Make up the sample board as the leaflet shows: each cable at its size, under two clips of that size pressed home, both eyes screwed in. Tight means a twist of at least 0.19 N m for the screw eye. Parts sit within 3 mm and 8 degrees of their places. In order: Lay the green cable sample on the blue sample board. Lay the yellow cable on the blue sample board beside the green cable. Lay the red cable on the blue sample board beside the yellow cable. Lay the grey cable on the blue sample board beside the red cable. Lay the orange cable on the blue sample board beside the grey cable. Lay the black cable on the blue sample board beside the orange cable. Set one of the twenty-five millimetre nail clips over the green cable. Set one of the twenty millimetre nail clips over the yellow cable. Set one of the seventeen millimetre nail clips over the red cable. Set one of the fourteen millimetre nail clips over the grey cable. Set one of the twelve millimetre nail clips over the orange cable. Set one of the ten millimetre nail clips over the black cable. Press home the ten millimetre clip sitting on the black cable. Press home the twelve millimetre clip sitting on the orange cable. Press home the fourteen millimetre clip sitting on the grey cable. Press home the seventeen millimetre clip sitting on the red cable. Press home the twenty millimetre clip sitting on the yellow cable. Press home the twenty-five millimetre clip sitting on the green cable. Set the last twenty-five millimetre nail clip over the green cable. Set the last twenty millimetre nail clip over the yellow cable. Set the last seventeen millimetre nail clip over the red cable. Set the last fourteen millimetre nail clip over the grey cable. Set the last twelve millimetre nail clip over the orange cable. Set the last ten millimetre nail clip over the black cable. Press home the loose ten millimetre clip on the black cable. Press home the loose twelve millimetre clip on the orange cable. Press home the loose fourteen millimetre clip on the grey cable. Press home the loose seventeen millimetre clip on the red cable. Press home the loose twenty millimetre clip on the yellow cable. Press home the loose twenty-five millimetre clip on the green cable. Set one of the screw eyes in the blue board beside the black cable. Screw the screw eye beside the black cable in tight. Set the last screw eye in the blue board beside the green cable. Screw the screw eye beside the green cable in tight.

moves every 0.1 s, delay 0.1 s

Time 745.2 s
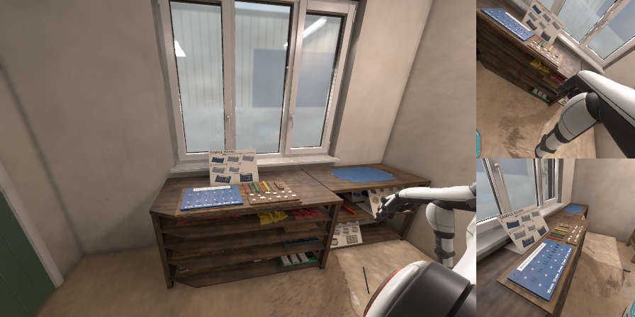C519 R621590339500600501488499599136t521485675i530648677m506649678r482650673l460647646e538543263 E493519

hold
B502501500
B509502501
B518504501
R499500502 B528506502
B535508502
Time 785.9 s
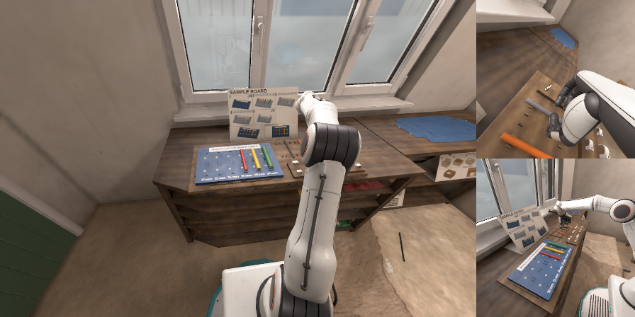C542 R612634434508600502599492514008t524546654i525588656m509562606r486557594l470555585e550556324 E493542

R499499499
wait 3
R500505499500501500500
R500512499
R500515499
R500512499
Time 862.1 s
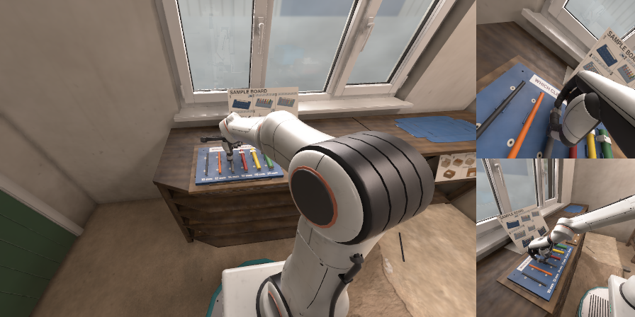C542 R487635409500600507489493599006t524547654i525586657m509562594r486559583l469557575e530536282 E493542

R500496500m499500509r500499505l501499504
R500488500t500500501m500501506r500500503l501500502
R507482499m500500503r500500503l501500502
R522481498m500500503r500499504
R537486498r500500503l500500502
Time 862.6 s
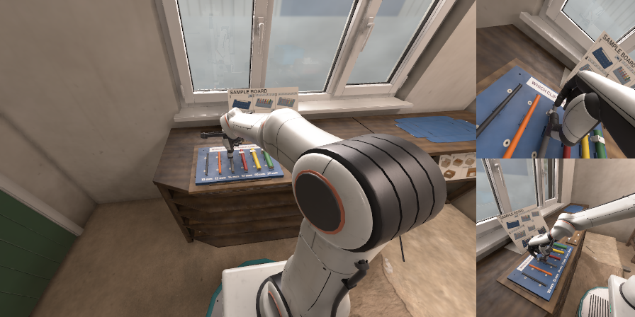C542 R491628409500600507489493599007t524546655i525587657m509561604r486557591l470555581e532535279 E493542

R547493497499500501500r500500503l500500503
R552498497m500501501
R554499497499500500500
R554500497499499499500
R554500498499499499500
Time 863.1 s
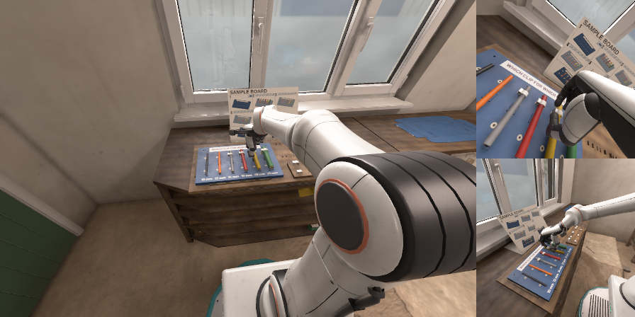C542 R519627408499600506488494599007t524546655i525587657m509562605r486557594l470555584e535535273 E493542

R553500497
R553500497499500499500
R553500497
R554500498499500499500
R553499498499500499500
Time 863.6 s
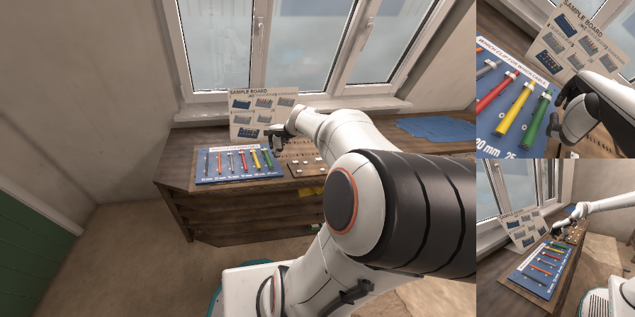C542 R548627407499600505488495599007t524546655i525587657m509562605r486557594l470555584e537535275 E493542

R553499497499500499500
R553500497499500499500
R553500497499500499500
R554500497
R553499498499500499500
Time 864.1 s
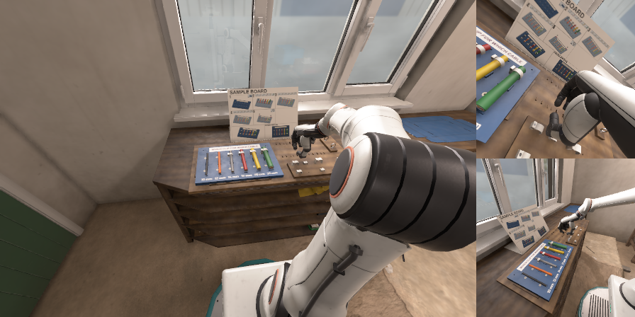C542 R578627406499600503487497599007t524546655i525587657m509562605r486557594l470555584e543536283 E493542

R553499498
R552500497499500500500
R552500497
R553500498499500499500
R552499498
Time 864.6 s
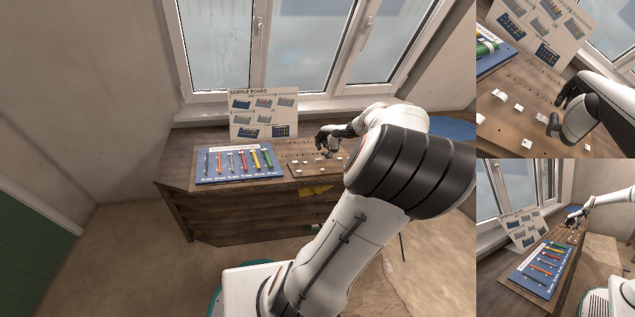C542 R607627405499600502486498599007t524546655i525587657m509562605r486557594l470555584e555541293 E493542

R552499497499500499500
R553499497
R552500497
R543503498
R527509498499500499500
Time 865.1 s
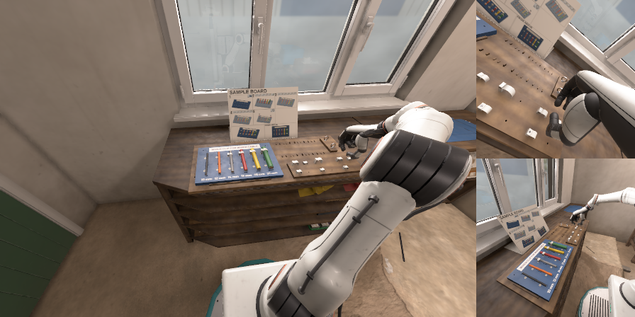C542 R635627404499600500486499599007t524546655i525587657m509562605r486557594l470555584e571550301 E493542

R512511499
hold
R500500499
hold
hold
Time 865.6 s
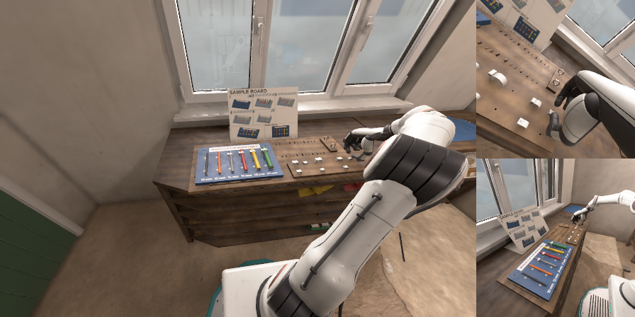C542 R639631404500600499486500599007t524546655i525587657m509562605r486557594l470555584e574551303 E493542

hold
hold
R497498500
hold
hold
R499499499
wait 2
R499504499
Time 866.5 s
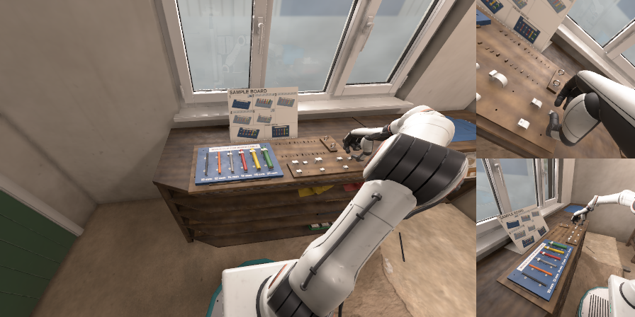C542 R638631404500600500486501599007t524546655i525587657m509562605r486557594l470555584e573551303 E493542

R499511499
R499514499
R499513499
R500508499
hold
